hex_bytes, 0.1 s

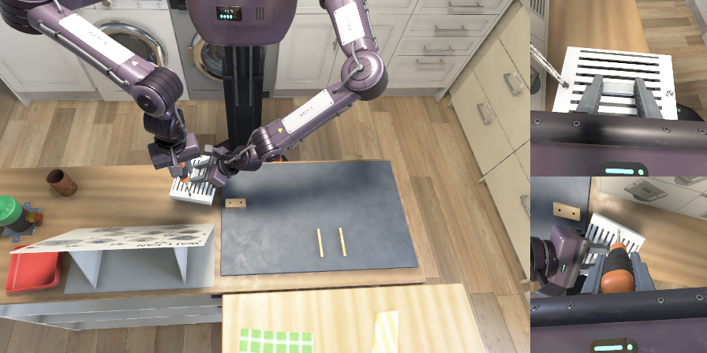R -187 763 438, 0 100 0, -93 0 -36, 29. L -175 897 507, -76 63 12, 15 0 99, 39. Base. Camera 1000, 4 87 49, 100 -4 0

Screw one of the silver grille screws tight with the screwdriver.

801807800800802AA6FF9800800800800800800BB1800800800
